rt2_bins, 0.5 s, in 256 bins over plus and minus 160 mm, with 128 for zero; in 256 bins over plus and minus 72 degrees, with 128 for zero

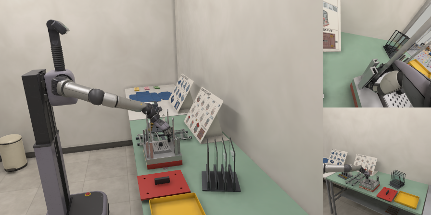R 662 -344 881, 27 17 -95, 52 -85 0, 15, tips 11 25 104, 20 53 105, 6 52 105, -8 37 47. Base. Camera 409 -1777 1503, 15 94 -29, 98 -17 -6

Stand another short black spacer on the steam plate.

0 128 128 214 128 128 128 137 129 120 128 128 136 128 128 137 128 128 127 133 128 128 128
